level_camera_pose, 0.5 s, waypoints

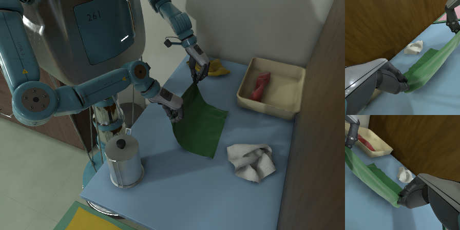R 0 645 656, 4 99 13, 96 0 -29, 0, tips 12 44 124, 22 48 125, 4 51 125. L 97 645 871, -7 99 -12, -85 0 53, 0, tips 16 -40 125, 22 -51 126, 6 -46 124. Base. Camera 1582, 0 70 72, 100 0 0
R500661414504599513596500471000t500500500i500500500m500500500 L524661468493599488415500553000t500500500i500500500m500500500 B500500500

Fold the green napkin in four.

R502662413504599513596500471000t506526487i497482491m501490495 L527662466t502471486i497521490m499507496
